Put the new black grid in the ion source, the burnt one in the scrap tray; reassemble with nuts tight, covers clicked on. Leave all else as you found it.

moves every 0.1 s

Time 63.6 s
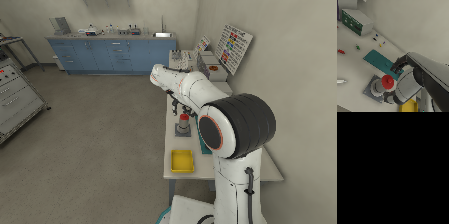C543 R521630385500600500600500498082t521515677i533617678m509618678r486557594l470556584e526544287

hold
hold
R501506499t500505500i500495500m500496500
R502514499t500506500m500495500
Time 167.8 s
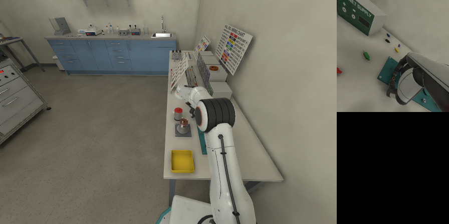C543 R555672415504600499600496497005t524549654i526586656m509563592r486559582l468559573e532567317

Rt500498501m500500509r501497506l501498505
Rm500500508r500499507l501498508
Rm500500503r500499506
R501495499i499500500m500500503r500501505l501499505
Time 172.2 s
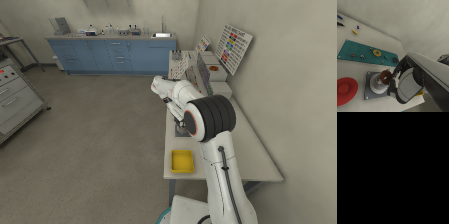C543 R519650380504600498585496447000t525553653i526580656m509561598r486557588l470556579e521555302

R501498499t501504499i501496499m500500496r500501496l500501497
R501495499i501495498m500500496r500501496l500501497
R501489499t500503498i500496498m500500496r500501496l500501497
R501484499t500502500i500497499m500501496r499501497
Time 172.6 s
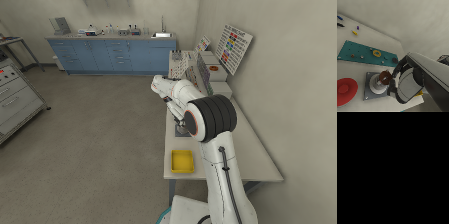C543 R519648380504600498585496448000t525553654i526580656m509561593r486558583l470558575e521554302

R501482498t500502499m500502498r499502498l500501499
R502484497500499500500
R507489495
R513493491500497500500m500500501r500501500
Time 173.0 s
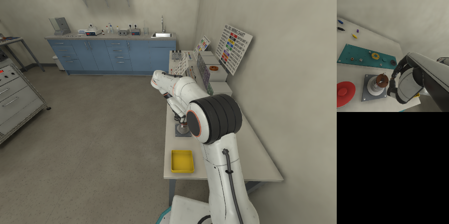C543 R520641379503600498585496448000t524552654i526581657m509563591r486559581l469559574e522552299

R523497486500493500500r500501501l501500501
R531498480500490500500i501497498
R539501476500488499500t501504499i501496498m500500499r500501499l501500500
R542508473500486499500t501504498i501495497m500501498l500500499
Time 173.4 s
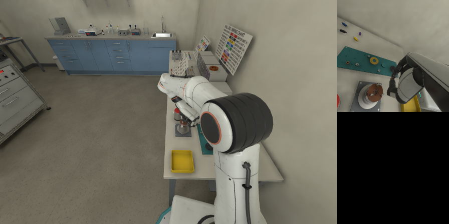C543 R533641372503600498592496461000t525552654i526580656m509563592r486560582l470559574e528544288

R540520475500485499500t501505498r500501498l500500498
R532530479500485499500t501506497i501494497r500501498
R525540484500486499500m500500499l500501499
R518543488500487499500
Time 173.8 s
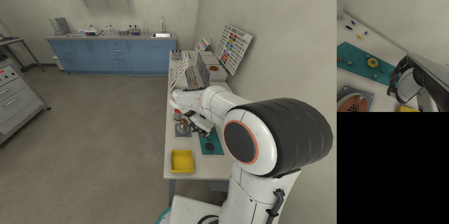C543 R547654363503600499598497483000t525553654i526580656m509564590r486561580l469559573e534539278

R513538491500489499500i501493497
R510530493501492499500
R507522495501495500500
R504515497500497500500
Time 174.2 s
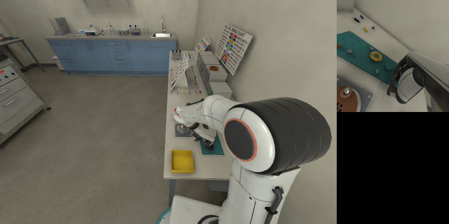C543 R551668360504600500600496496000t525553654i526580656m509564589r486561580l469560572e534539279

R502510498
R501508499t500505499i501495498
Rt500502500i501497499
Rm500500501r500500501l501499501
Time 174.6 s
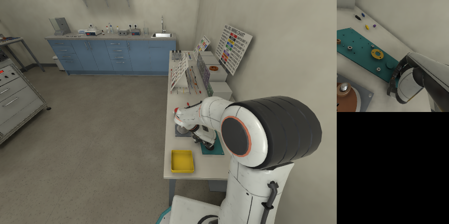C543 R552672360504600500600496497000t525552654i526580656m509564589r486561580l469560572e534540281

Rt500504499
Ri500496498r499500500
Rt500503499i500497499r500500499
Rt500501500i500499500
Rt500499500i500501500l500501500
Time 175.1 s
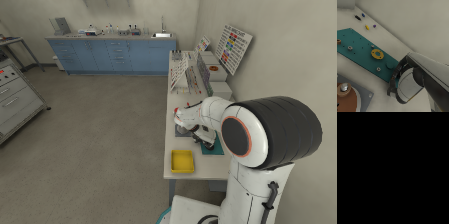C543 R552671360504600500600496497000t524552654i526580656m509564590r486561580l469559573e534540281

Rt500498500i500502500
Rt500497500i500502500m500500499
R501500499t500497500i500503500
Rt500495500i499506500m500499503r500499502l501498503
Rt500495501i499506501m500498509r500498506l500499504
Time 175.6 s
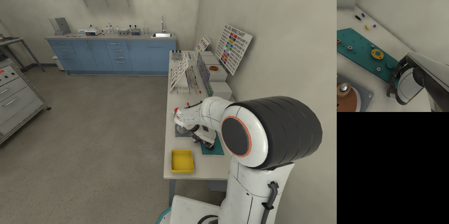C543 R552672360504600500600496497004t524548654i526584656m509563590r486561580l469559573e534540281

Rt501495501i499506501m500497511r500498505l501497507
Rm499499510r500498508l500499505
Rt500497501m499500507r500498507l500500504
Rm500500503r500499507l501500502
